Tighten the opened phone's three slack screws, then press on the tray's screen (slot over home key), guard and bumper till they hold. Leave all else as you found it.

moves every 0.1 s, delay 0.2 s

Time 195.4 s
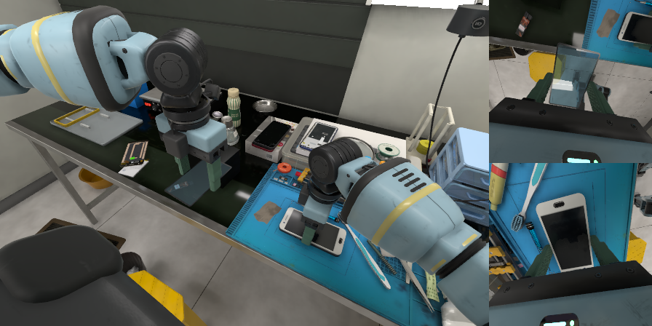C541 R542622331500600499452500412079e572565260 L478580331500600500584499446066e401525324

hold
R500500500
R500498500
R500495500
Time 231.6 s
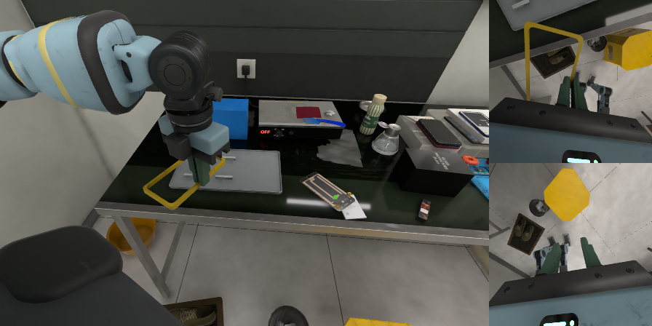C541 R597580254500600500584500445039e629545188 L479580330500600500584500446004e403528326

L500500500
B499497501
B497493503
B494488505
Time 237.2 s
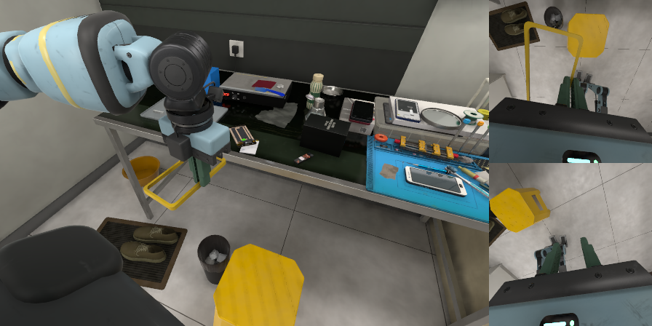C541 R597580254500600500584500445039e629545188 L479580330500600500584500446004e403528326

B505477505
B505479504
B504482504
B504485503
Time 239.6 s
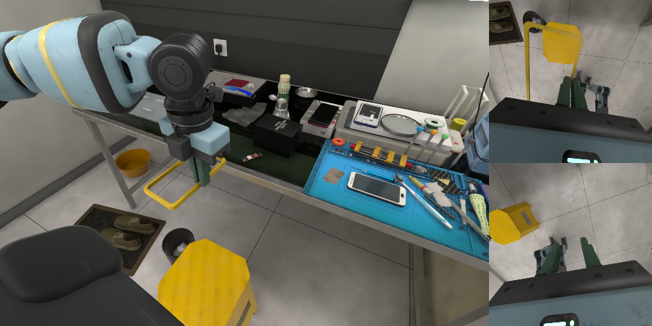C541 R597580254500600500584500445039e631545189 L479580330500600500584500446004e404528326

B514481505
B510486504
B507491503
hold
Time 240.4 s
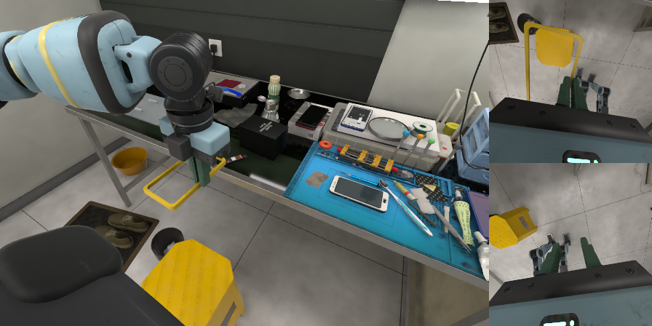C541 R597579254500600500584500445039e629545188 L479580330500600500584500446004e403528326

B551481501
B555480501
B555480501
B553480501
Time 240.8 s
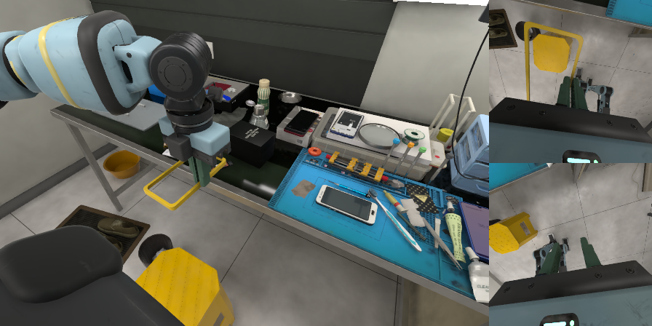C541 R597580254500600500584500445039e629545188 L479580330500600500584500446004e403528326

B547482501
B538486501
B527490501
B514495501
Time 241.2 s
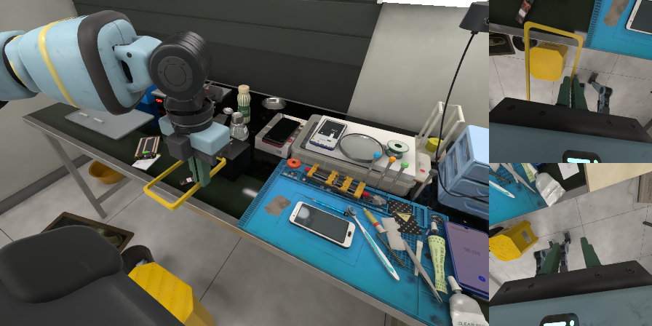C541 R596580254500600499584500445039e630545189 L479581330500600500584500446004e403527326

hold
hold
hold
hold
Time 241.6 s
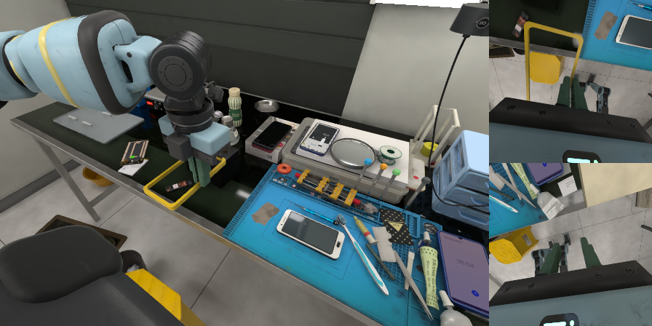C541 R597580254500600499584500445039e629545188 L479580330500600500584500446004e402528325

hold
hold
hold
L508502497500507500500
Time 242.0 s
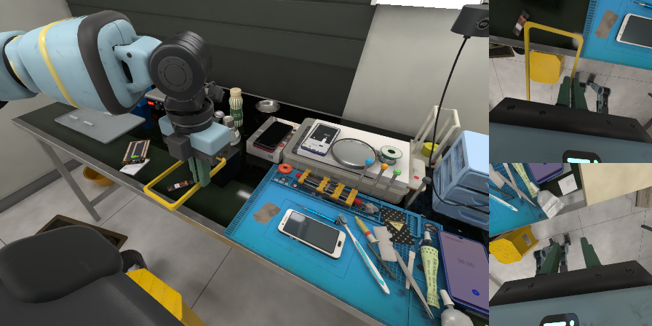C541 R597580254500600500584500445039e629545188 L479581330500600500584500446004e403528325

L517505495500515500500
L527509492500524500500
L534511489500530500500
L536511488500532500500e538496511
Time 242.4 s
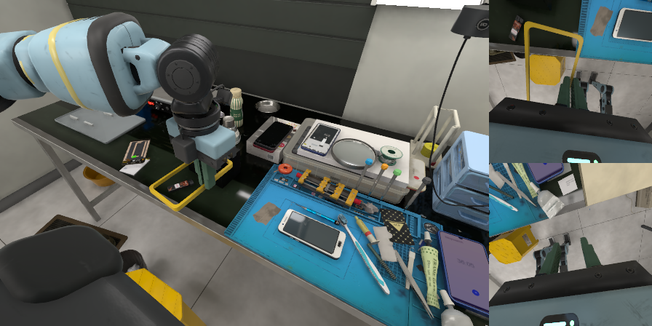C541 R597580254500600500584500445039e629545188 L484582329500600500574500433004e410527329

L536511489500533499500
L536512489500533499500
L537513489500533500500
L537516488500532500500
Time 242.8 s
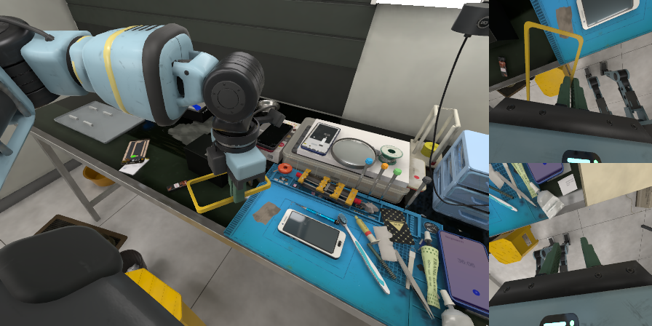C541 R597579254500600499584500445039e629545188 L498586324500600500539500408004e422526332

L537520488500530499500e539508503
L537524488500526499500e540509501
L537527489500523500500e540513499
L537530488500521500500e540517497
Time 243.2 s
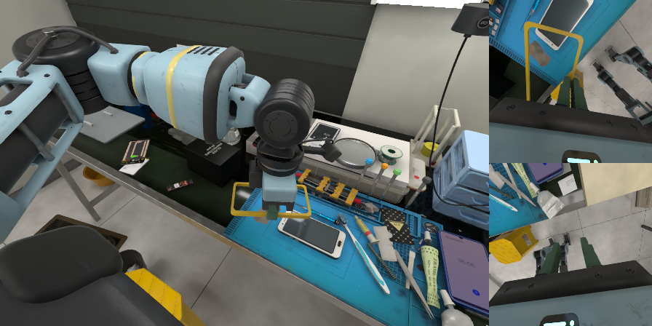C541 R597579254500600500584500445039e629545188 L515594319500600500491500400004e440530335

L536530489500520499500e537517495
L529524491500517499500
L520518493500512499500
L510509497500506500500
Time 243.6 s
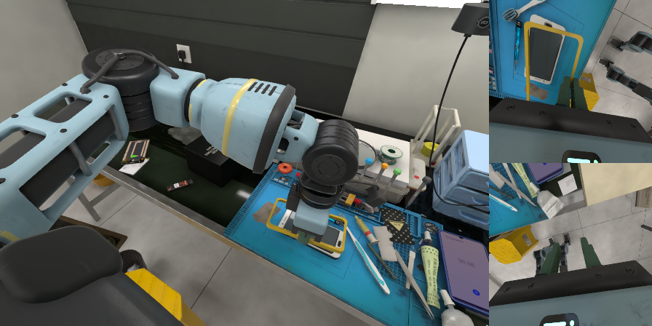C541 R597579254500600500584500445039e629545188 L531606314500600500458500409004e459536333

L503503500
L500500500
hold
hold
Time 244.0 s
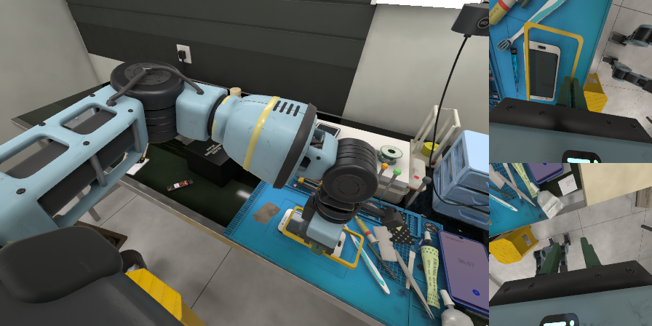C541 R597579254500600500584500445039e629545188 L537611313499600500448499415004e465539332

hold
hold
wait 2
L500502505
L499504510500499499500
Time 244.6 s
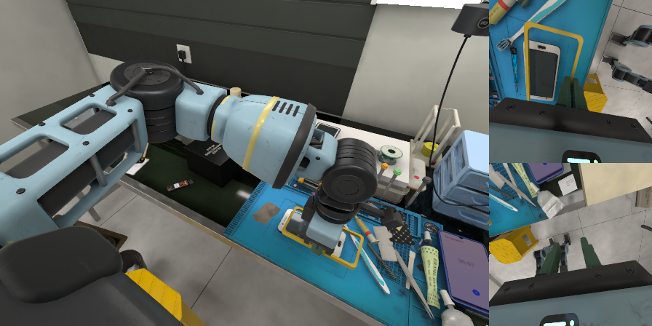C541 R597579254500600500584500445039e629545188 L537611313500600500448500415004e465539332

L497506516500498499500
L497508519500498500500
L498512515500498500500
L499515510
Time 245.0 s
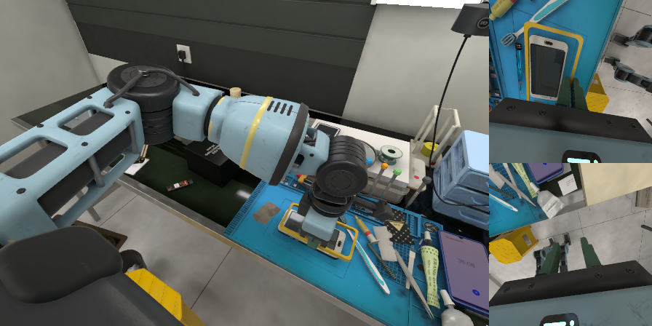C541 R597579254500600500584500445039e629545188 L536613318500600500450500414004e463541333

L499515505
L500512502
L500506500e503500499
L500502500
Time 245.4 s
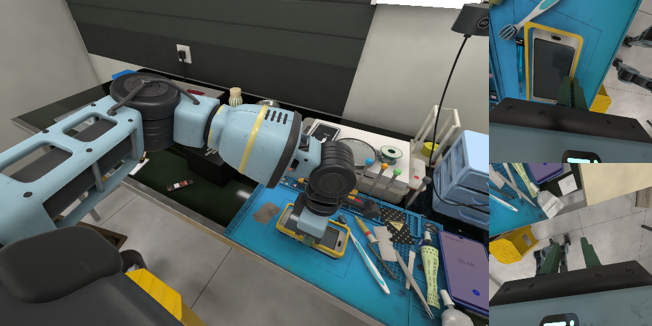C541 R597579254500600500584500445039e629545188 L535620322500600500451500413004e462545333

hold
hold
hold
hold
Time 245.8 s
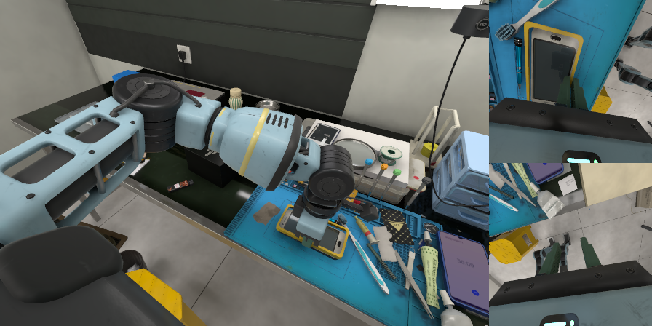C541 R597580254500600500584500445039e629545188 L535621322500600500451500413004e462545333

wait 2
L500501499
L499503499
L499504500
L500505500
L500505500
L500504500
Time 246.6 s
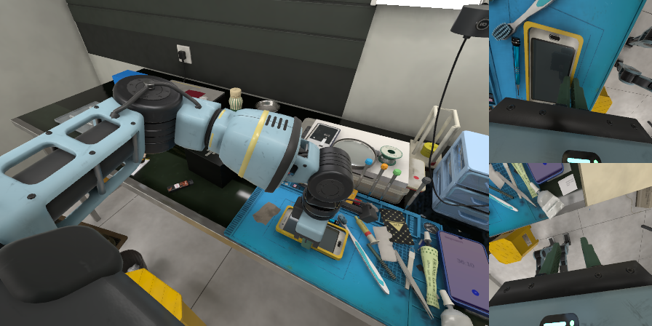C541 R597580254500600500584500445039e629545188 L535622322500600500451500413004e462546333

L500500500
L500500500500500500497
hold
hold
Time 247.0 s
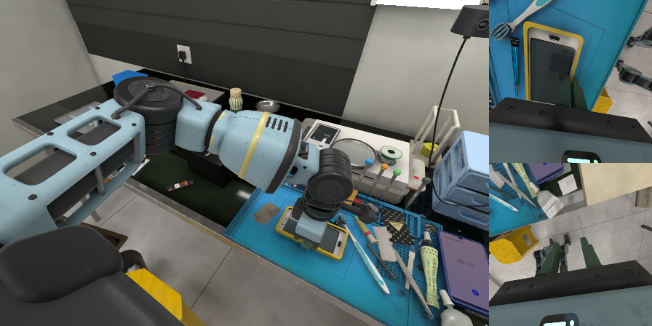C541 R597580254500600500584500445039e629545188 L535622322500600500451500413004e462546333

L500500500500500500507
hold
L500500500500500500511
hold
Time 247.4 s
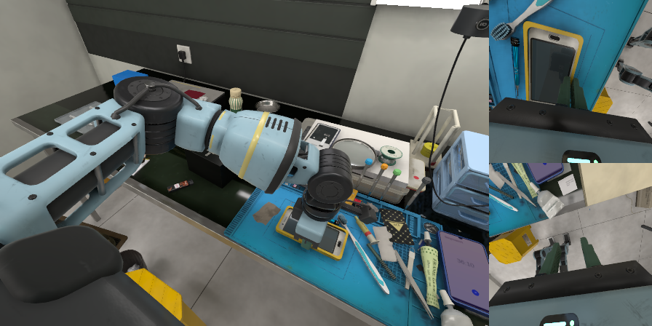C541 R597580254500600500584500445039e629545188 L535622322500600500451500413004e462546333

hold
hold
L500499500
L500495500
L500492500
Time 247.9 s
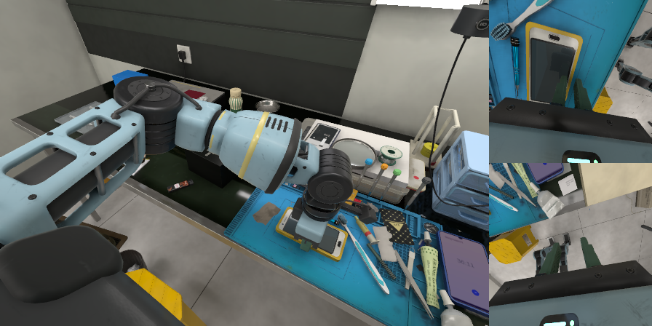C541 R597580254500600500584500445039e629545188 L535622322500600500451500413015e462546333

L500490500
L501491502500500501540
L503495506500500501540
L506499511500500500540
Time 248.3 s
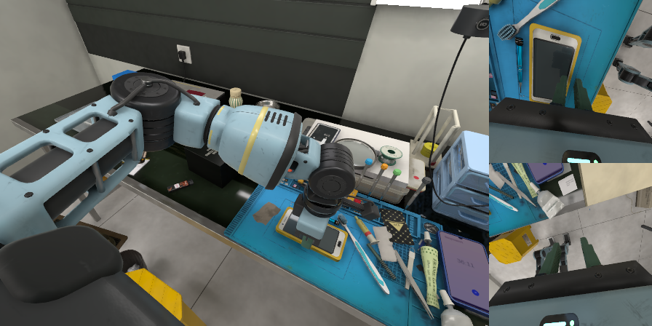C541 R597580254500600500584500445039e629545188 L535619322500600500451500413016e462544333

L508500515500501500530
L509501516
L507503512500500500500
L504504508
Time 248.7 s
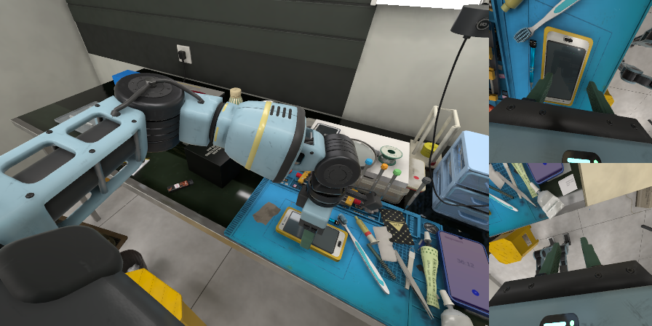C541 R597580254500600500584500445039e629545188 L538618327500600500450500413068e464544332

hold
hold
hold
L500501500
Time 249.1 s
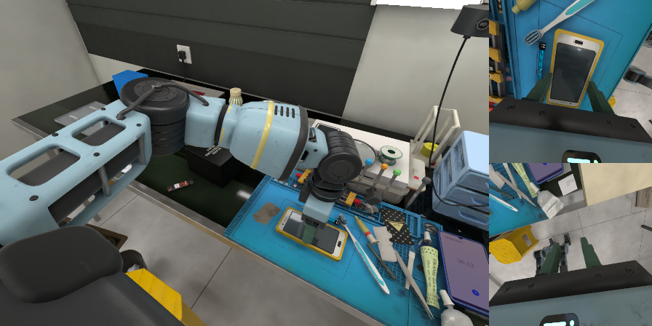C541 R597580254500600500584500445039e629545188 L539619330500600500450500413068e465546332

L500503500
L500505500
L501506500
L501506500
L500506500
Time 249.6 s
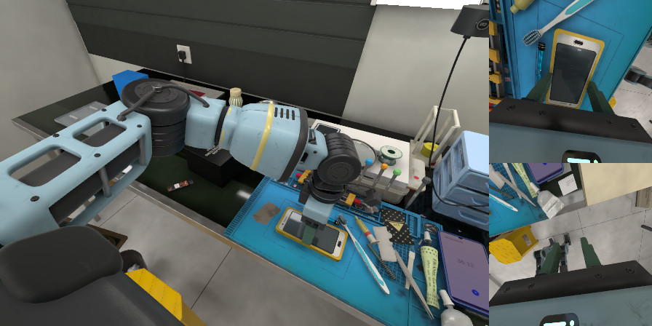C541 R597580254500600500584500445039e629545188 L539621330500600500450500413068e466547332

L500506500
L499507500
L499509500e500501500
L499512500
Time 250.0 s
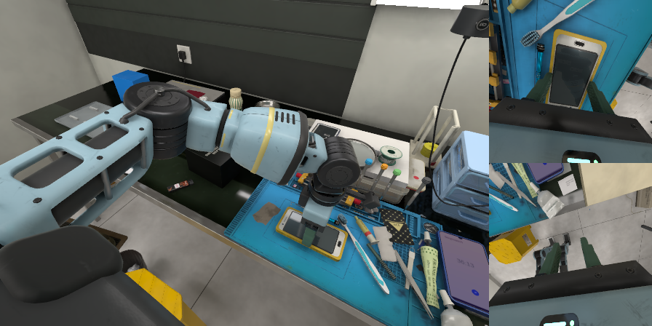C541 R597580254500600500584500445039e629545188 L540622330500600501450500413068e466548332

L499514500
L499516500
L499518500
L500501501
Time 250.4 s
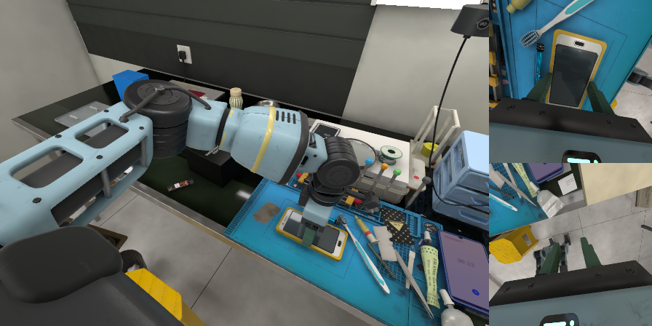C541 R597579254500600500584500445039e629545188 L540622330500600500450501413068e466547332

hold
hold
hold
hold
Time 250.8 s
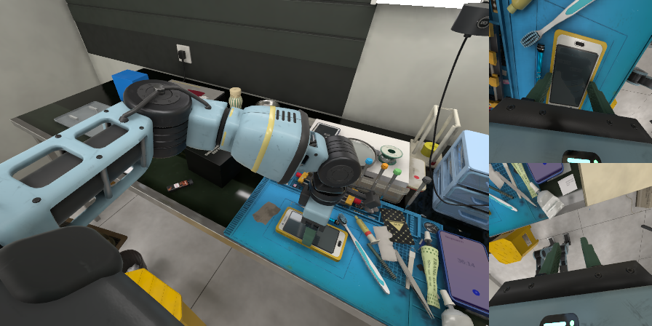C541 R597579254500600500584500445039e629545188 L540622330500600500450500413068e466547331

hold
L499492499
L499481499
L500469500
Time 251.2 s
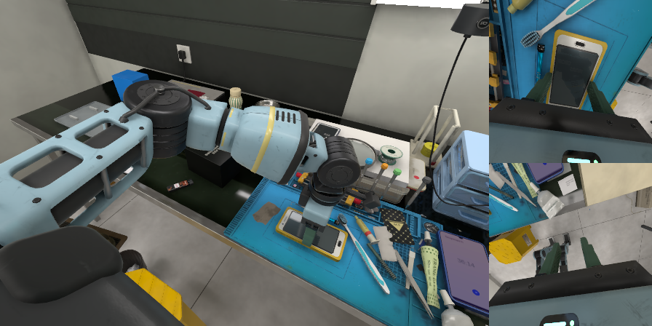C541 R597579254500600500584500445039e629545188 L540622330500600500450500413068e466547332

L500466499
L500478500e498486500
L500493500
hold
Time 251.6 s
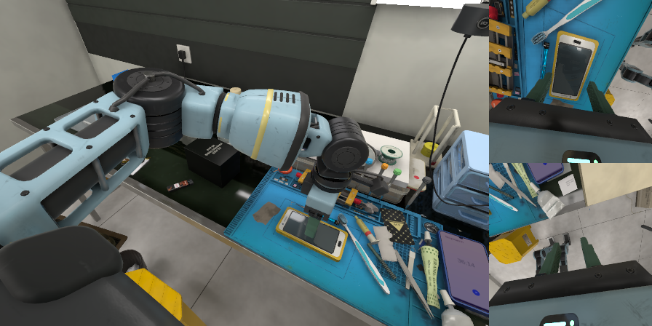C541 R597579254500600500584500445039e629545188 L540609330500600500450500413068e464540332

hold
hold
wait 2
L493492500500495500500
L485483501500490500500
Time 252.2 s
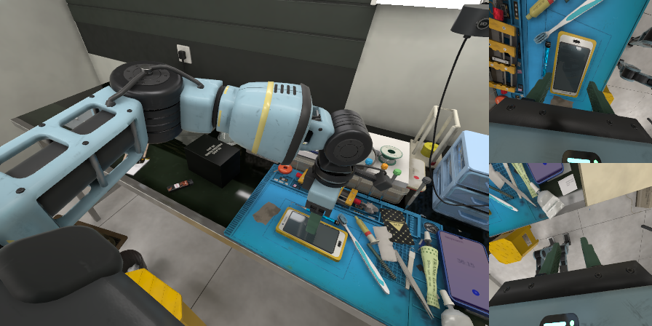C541 R597579254500600500584500445039e629545188 L540609330500600500450500413068e465540332

L477474501500484500500
L472468501500480500500
L467469501500478500500e467481504
L465474500500476500500e464483502
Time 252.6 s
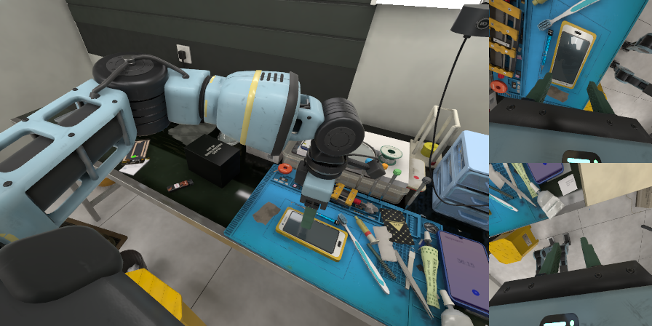C541 R597579254500600500584500445039e629545188 L532600330500600500468500405068e454534334

L462480500499473500500e461488501
L460485501499470501500e461490499
L458488501500469501500
L457490501500469501500
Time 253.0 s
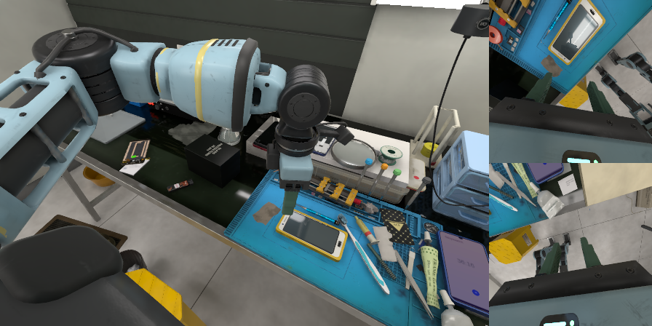C541 R597579254500600500584500445039e629545188 L516589330501600500506500400068e437527334

L457491501499469500500
L457491501499469500500
L458491501500469501500
L459491501500471501500e461498486
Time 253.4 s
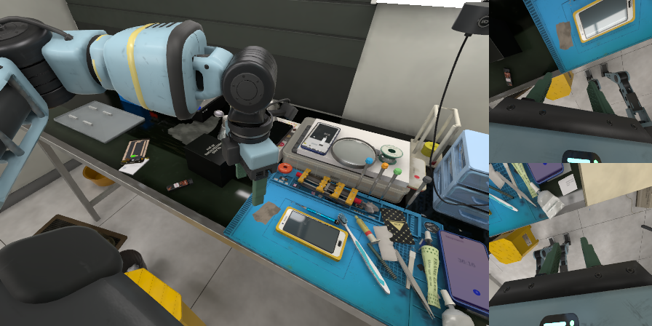C541 R597579254500600500584500445039e629545188 L499584330501600500547500412068e422527332

L467493501500476501500e469500488
L476495500500483501500e477503491
L488498500500491500500
hold
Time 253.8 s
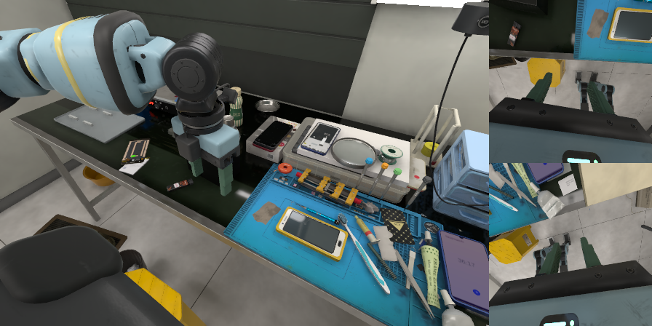C541 R597579254500600500584500445039e629545188 L482581330500600500580500440068e406527327

hold
hold
hold
hold
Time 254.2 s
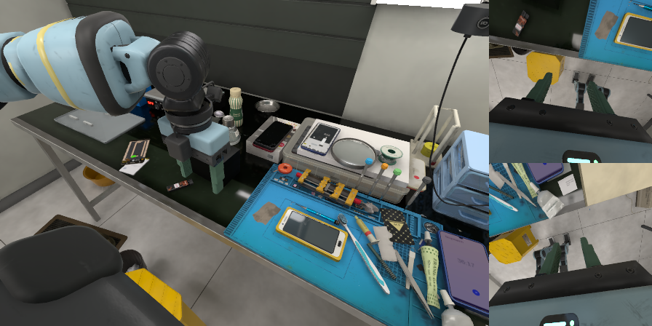C541 R597579254500600500584500445039e629545188 L479580330501600500584500446068e402528325

hold
hold
hold
hold
hold
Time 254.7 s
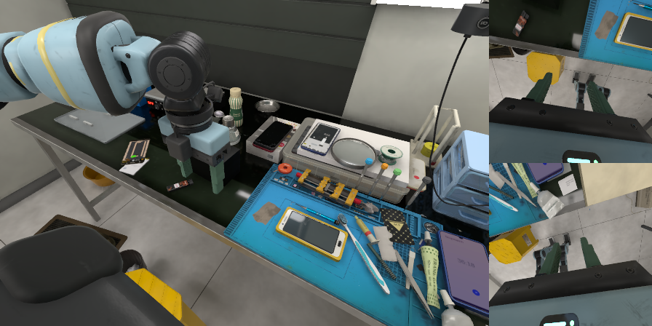C541 R597579254500600500584500445039e629545188 L479581330500600500584500446068e402528325

hold
hold
hold
hold
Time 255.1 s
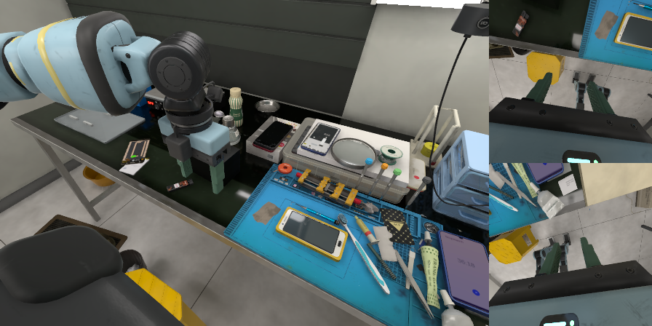C541 R597579254500600500584500445039e629545188 L479581330500600500584500446068e402528325

hold
hold
hold
hold
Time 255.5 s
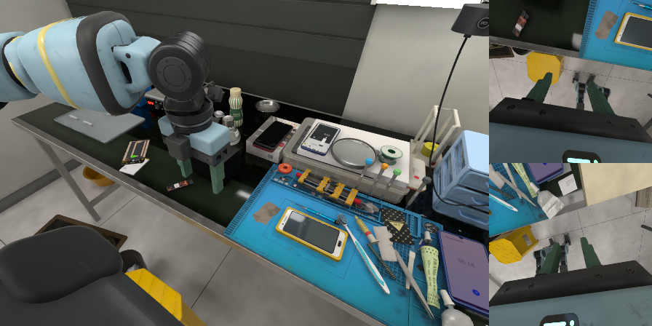C541 R597579254500600500584500445039e629545188 L479581330500600500584500446068e402528325

done
